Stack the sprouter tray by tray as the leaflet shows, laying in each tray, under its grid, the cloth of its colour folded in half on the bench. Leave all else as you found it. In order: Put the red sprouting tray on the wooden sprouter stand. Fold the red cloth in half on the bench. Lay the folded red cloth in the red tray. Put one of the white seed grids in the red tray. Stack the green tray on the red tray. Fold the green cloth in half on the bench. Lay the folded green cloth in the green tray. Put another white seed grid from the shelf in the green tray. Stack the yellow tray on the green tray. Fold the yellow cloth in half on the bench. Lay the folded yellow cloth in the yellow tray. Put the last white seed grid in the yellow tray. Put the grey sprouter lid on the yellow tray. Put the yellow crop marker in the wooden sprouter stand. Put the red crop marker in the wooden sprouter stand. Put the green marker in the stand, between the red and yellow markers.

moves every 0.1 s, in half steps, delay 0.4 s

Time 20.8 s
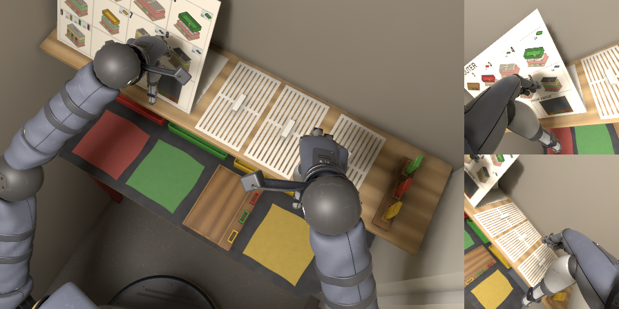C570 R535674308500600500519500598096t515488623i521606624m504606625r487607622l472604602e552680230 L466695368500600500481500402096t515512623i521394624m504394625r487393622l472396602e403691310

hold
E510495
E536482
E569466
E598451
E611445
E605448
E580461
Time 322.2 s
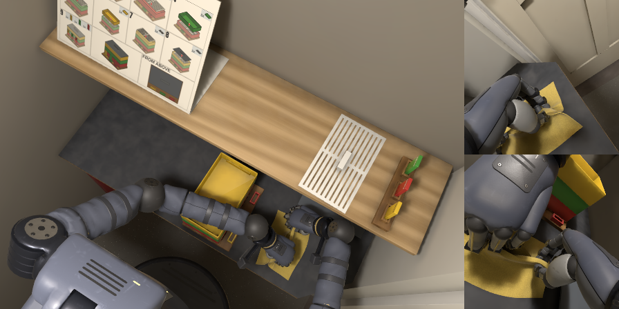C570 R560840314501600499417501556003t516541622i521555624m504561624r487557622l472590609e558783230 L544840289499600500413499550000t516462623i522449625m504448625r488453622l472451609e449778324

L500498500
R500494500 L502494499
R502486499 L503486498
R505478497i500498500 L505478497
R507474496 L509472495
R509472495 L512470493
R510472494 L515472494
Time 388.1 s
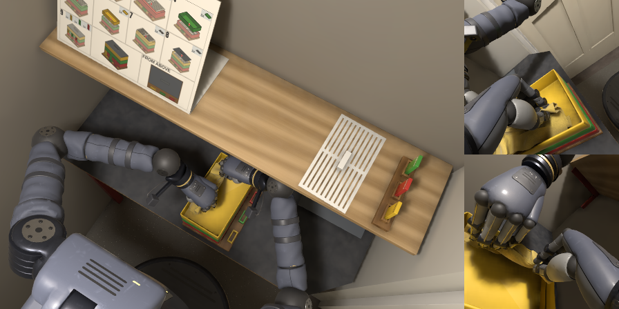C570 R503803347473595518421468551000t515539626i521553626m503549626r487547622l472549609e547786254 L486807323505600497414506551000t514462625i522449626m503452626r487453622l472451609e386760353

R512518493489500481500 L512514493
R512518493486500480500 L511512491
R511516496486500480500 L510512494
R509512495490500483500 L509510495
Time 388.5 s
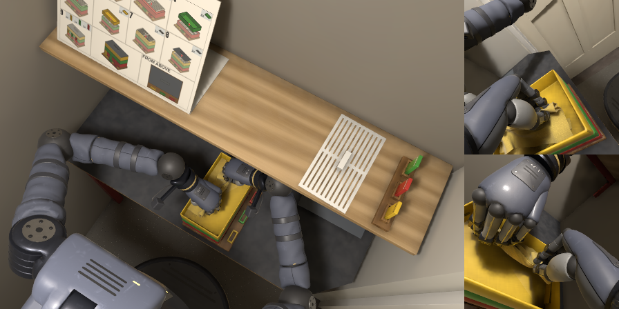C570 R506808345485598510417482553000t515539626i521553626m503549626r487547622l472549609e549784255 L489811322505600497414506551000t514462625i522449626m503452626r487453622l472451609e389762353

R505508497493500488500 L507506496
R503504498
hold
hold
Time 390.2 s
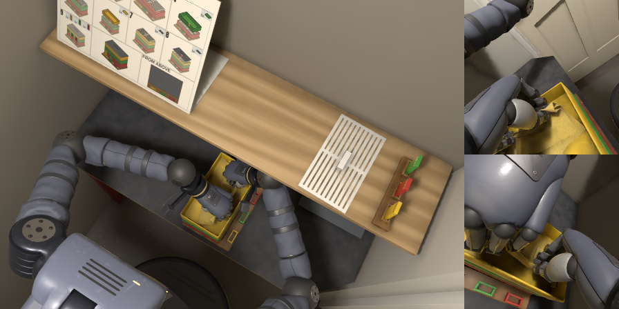C570 R511813343506600496416507554000t515539626i521553626m503549626r487547622l472549609e551779260 L497809317507600496414508551000t514462625i522449626m503451626r487453622l472451609e397765352

L497504499
R499502498499500498500 L497508499
R497504499 L497512502
R498504501499500498500 L495516503
R497506502499500498500 L495518503
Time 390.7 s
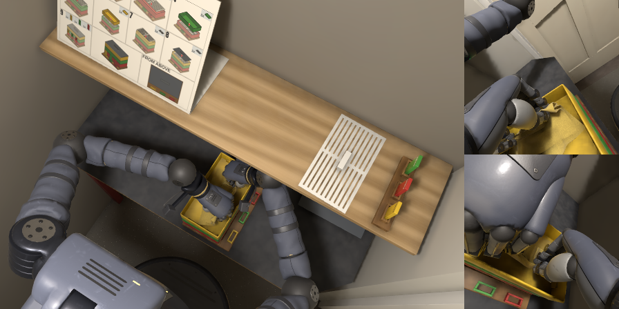C570 R510813343506600496416507554000t515539626i521553626m503549626r487547622l472549609e550779260 L498808317508600495414509551000t514462625i522449626m503451626r487453622l472451609e398765352

R497506502 L493518504503500501500
R497506502 L493516504
R495506503 L491514505501500502500
R494506501 L493512504
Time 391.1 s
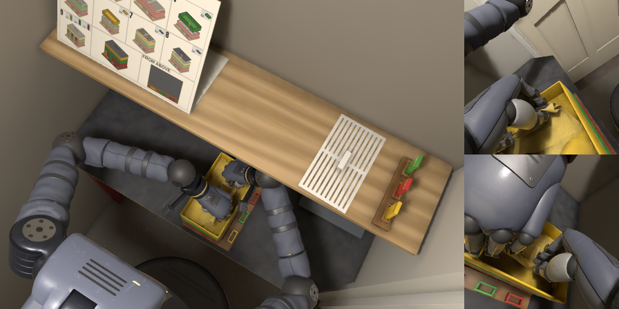C570 R510814343507600496416508554000t515539626i521553626m503549626r487547622l472549609e550779261 L497811317507600495414509551000t514462625i522449626m503452626r487453622l472451609e397765352

L495508503
R498502501
hold
R500500500
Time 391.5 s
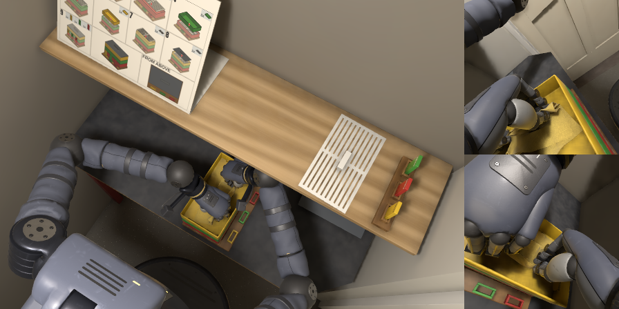C570 R509815343507600495416509554000t515539626i521553626m503549626r487547622l472549609e549780261 L495815318506600497414507551000t514462625i522449626m503452626r487453622l472451609e396766351

hold
hold
R500502500 L499504498
R500506500
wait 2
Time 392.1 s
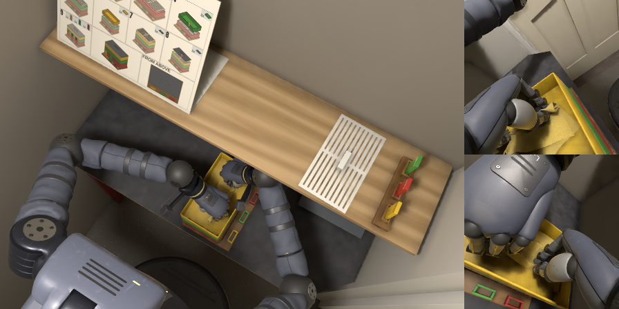C570 R509815344507600495416509554000t515539626i521553626m503549626r487547622l472549609e549780261 L495815318506600497414507551000t514462625i522449626m503452626r487453622l472451609e395766351

L500502500
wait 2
L498502501
hold
R500502500
L500502500
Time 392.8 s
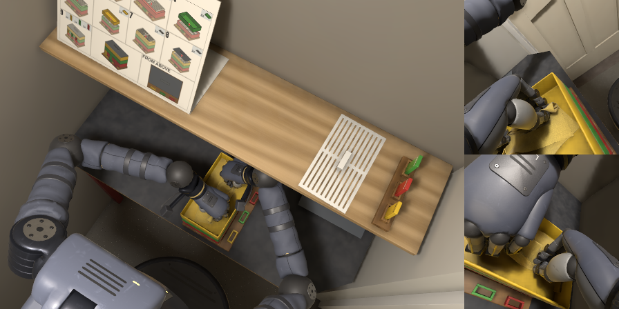C570 R509816343507600495416509554000t515539626i521553626m503549626r487547622l472549609e549780261 L495816318507600497414507551000t514462625i522449626m503452626r487453622l472451609e395767351

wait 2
Rt501514495i500493497m501498498r500502500l500502500 Lt502487496i498507498m501503498r500498500l500499500
R498502501t500502498i501505501m500508500r499511501l498509501 L498502501t501495498i499499499m501496499r500492500l499495500
R497502502t500488499i500514500m500515500r499523502l499520501 Lt501504499i499491500m501489499r500488501l499485501
R494502501t499483499i500517500m500517500r500521500l500522500 L497502502t501508499i500489499m501486499r500486500l501488500
R494502501t500483500i499520500m500514500l501515499 L496500500t501510500i499488499m500488499r500489500l501490500
R495502503t500491500i500516499m500510500r501506498l501507499 Lt500509501i500493500m500494500r500494499l501495499
R495502503i500513498l501503499 L498500501t500507501i500498501
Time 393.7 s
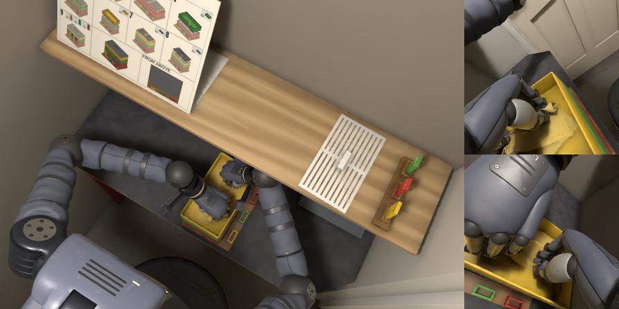C570 R509816344507600496416509554000t515539625i521554626m504552625r487553622l471553610e549780261 L495816318506600497414507551000t514461624i521448626m504449626r487449622l472448609e395767351

R495502503 L498500501
R495502503 L497502502i500501500
R494502501i500501501 L496502500
R494500501i500499501m501502501 L496502500
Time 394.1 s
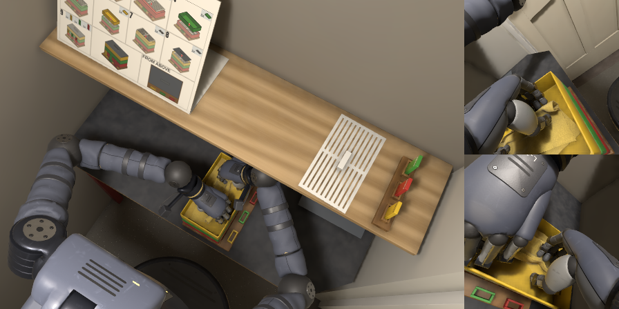C570 R508816344507600495416509554033t515523625i521572625m504569625r487571622l472572610e548780262 L494816318506600497414507551019t515470624i521436625m504437625r487437622l472436609e394767351

Ri500497501 L496502500t500501501
R497502502i500497501
R495502503i500497501 L498504501
Ri500497501 L498504501t501501500
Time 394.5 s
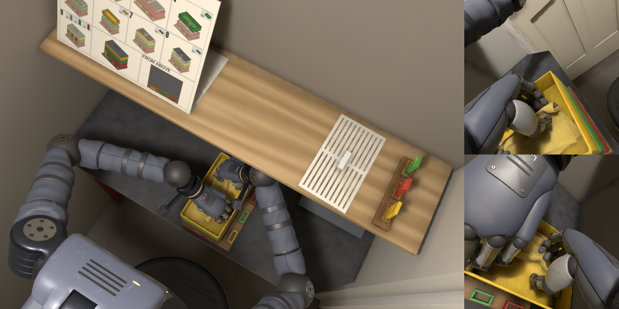C570 R506816344507600496416508554037t515522625i521577624m504570625r487572621l473573609e548780262 L493816318506600497414507551020t515472624i521437625m504437625r487436621l472435609e393766351

Ri500497500
R500502500i500498500 L498504501t501501500
Ri500498500m499501500
hold
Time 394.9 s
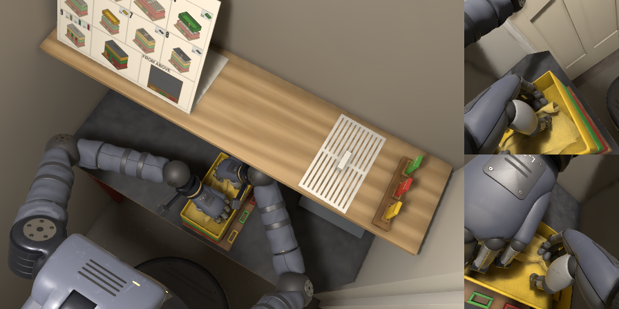C570 R505816345507600496416508554035t515522625i521573625m505571625r487572621l473573609e547780263 L493816318506600497414507551019t515471625i521437625m504437625r487436621l472435609e393766351

R500496500 L500498500
R500490500m500501500 L500490500
R500482500 L498484501501500502500t500501501
R500480500502500503500m500499500 L498480501t500499500
R498480501503500505500i500501500m500499500 L497478499501500502500
R497482502503500505500 L496480500
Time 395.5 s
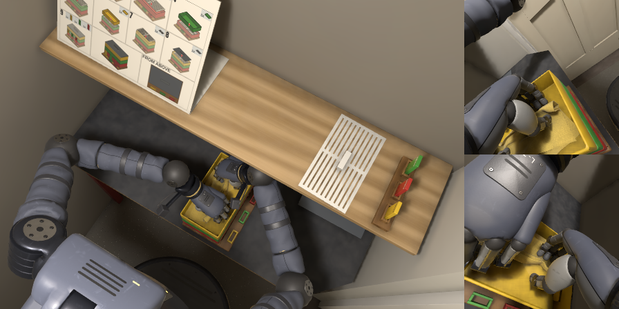C570 R505816345507600495416509554034t515522625i521570625m504571625r487572621l473573609e547780263 L492816319506600497414507551019t515470624i521437625m504437625r487436621l472435609e392766351

R497486502503500505500 L494486501501500502500
R498492501
Lt499500500
R500500500
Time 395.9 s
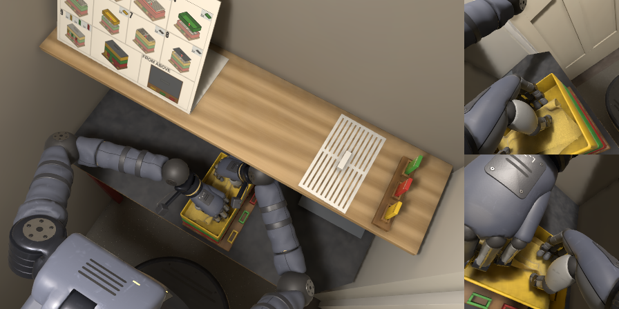C570 R505812345505600496416506554034t515522625i521570625m504571625r487572621l473573609e548780263 L492812319505600497414506551019t516470625i521437625m504437625r487436621l472435609e393764352

hold
R498500501t500506500i500495500m500495500r500492500l500495500 Lt500498500i500501500r500502500l500502500
R497500502r500490500 L497498499t501493498i500503499m500501499
R494500501501500502500t500506500i500495500m500495500r500495500l500495500 L496498500499500503500t500498500i500501500m500500501
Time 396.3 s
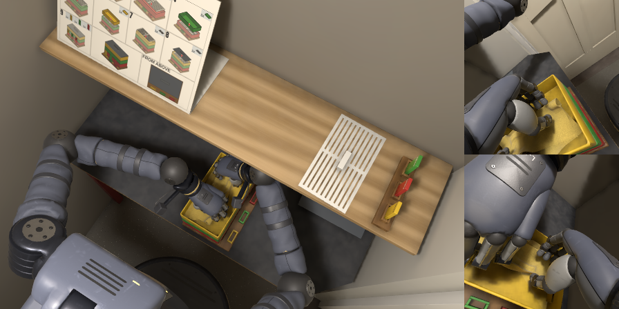C570 R505810345503600498416504554034t515522625i521571625m504571625r487572621l473573609e548780263 L491810319504600498414505551018t515470624i521437625m504437625r487436621l472435609e392763352

R492500502t500505500i500495500m500495500r500496500l500495500 L494498501t500495499i500502500m500501500
R492498502502500503500t500501500i500499500m500499500l500495500 L494498501501498502500t500493498i500503499m500502500
R492498502t500505498i500497499m500498499 L491496501t500502501i500501500m500502500
R492500502502502503500t500503500i500497500m500497500 L491498501501500502500i500499500
R492500502t500504499i500497500m500498500 L494498501i500498501
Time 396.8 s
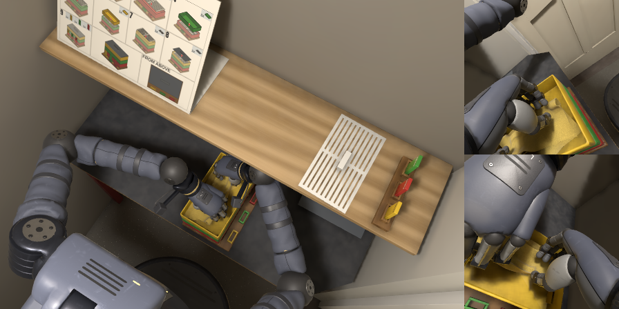C570 R504810346503600498416503554024t515527625i521566625m504566625r487564621l472569609e548780263 L491810319504600497414505551013t516466623i521439625m504437625r487438621l472436609e392763352

Rt500506498i500496499m500498499 L497498499501500502500
Rt500499500i501500500m501500500
Rt499498501i500500501m500499500 L500500500
Ri500501501m500500501
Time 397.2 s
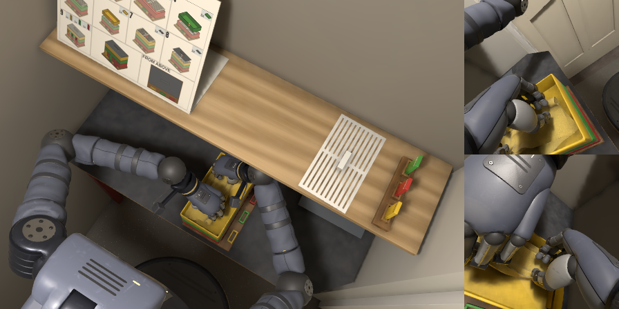C570 R502810346501600499416501554016t515532624i521563625m504563625r487562621l472564609e547780263 L489810319503600498414503550011t515465624i521440625m504439625r487438621l472436609e391763352

Rt500499501
R500502500 L502502499
R502504499 L503506498
R505510497502498499500 L503510498
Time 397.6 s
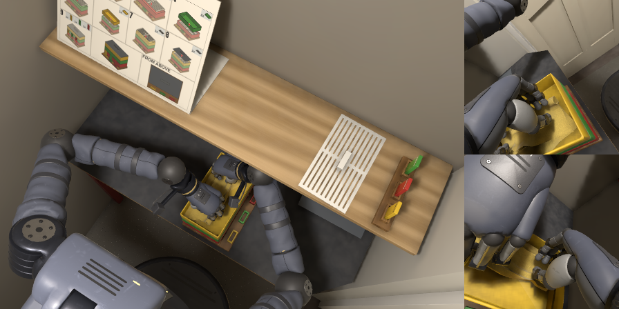C570 R502810346500600499416500555013t515533624i521561625m504562625r487562621l472564609e547781263 L488809319502600498414502550014t515468625i521439625m504439625r487438621l472436609e391762353

R507514496 L503516498500502500500
R504516495 L502520496
R503518498 L502520496
R502518499 L502516499
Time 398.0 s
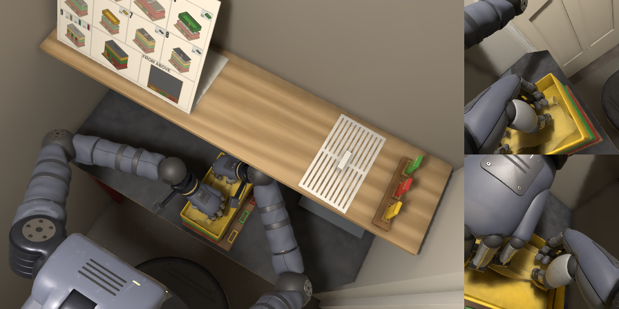C570 R502810346500600500416500555014t515532625i521561626m504562625r487562621l472564609e547781263 L489810319502600498414502550014t515468625i521439625m504439625r487438621l472436609e391763353

R502514499 L500512500
R500508500 L500508500
R500504500 L500504500
hold
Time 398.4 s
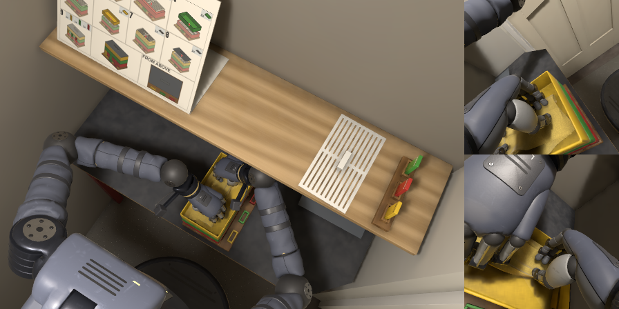C570 R503814346501600500416500554014t515532625i521561626m504562625r487562621l472564609e547782262 L489814318502600498414502551014t515468625i521439625m504439625r487438621l472436609e392764352

hold
hold
hold
R500502500 L500502500
hold
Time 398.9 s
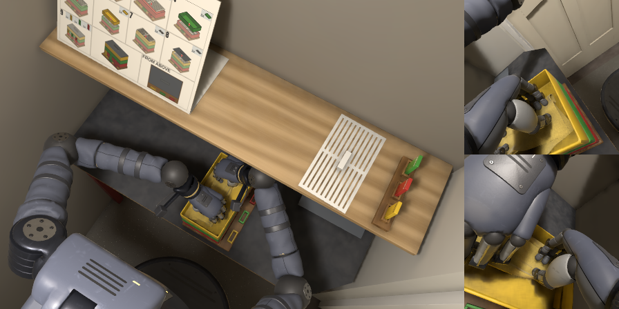C570 R503816346501600500416500554014t515532625i521561626m504562625r487562621l472564609e546782261 L490816319502600498414503551014t515468625i521439625m504439625r487438621l472436609e392765351

R499502498 L500502500
R499502498 L500502500
L500504500
R500502500
R500504500
hold
